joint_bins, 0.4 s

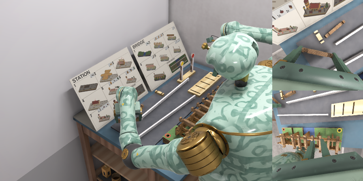R joints 109 95 -87 132 137 -104 62, 350 -356 229, 12 24 -96, 17 -96 -22, 20. L joints 60 4 -47 75 71 -105 35, 595 1 58, 25 -24 -94, -70 -72 -1, 98. Torso joints 276. Base. Camera -203 788 1037, 55 -59 -59, -75 -66 -5

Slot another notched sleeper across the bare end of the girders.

152 154 101 141 117 137 55 0 125 143 123 199 189 69 157 216 127 128 128 128
